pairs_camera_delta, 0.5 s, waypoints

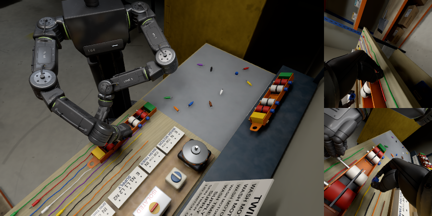R -172 130 931, 0 61 79, 58 -64 50, 5, tips 14 27 104, 13 51 105, 6 38 53, -8 36 47, -18 35 43. L -273 92 1010, 26 75 61, 63 -61 48, 0, tips 12 -32 104, 16 -40 105, 5 -37 57, -8 -34 51, -18 -33 46. Base. Camera 1748, 1 -61 -79

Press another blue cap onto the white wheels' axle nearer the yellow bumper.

R: position x=-4 y=+7 z=+5 rotation rx=+0.1 ry=-0.4 rz=-0.2 grip=-5 thumb thumb_x=+1 thumb_y=+19 thumb_z=-7 index index_x=+3 index_y=-18 index_z=-7 middle middle_x=+0 middle_y=+0 middle_z=+0 ring ring_x=+0 ring_y=+0 ring_z=+0 little little_x=+0 little_y=+0 little_z=+0 | L: position x=+0 y=+0 z=+0 thumb thumb_x=+1 thumb_y=-5 thumb_z=-2 index index_x=+0 index_y=-1 index_z=+0 middle middle_x=+0 middle_y=+0 middle_z=+0 ring ring_x=+0 ring_y=+0 ring_z=+1 little little_x=+1 little_y=+0 little_z=+1 | base forward=+0 left=+0 turn_left=-0.1
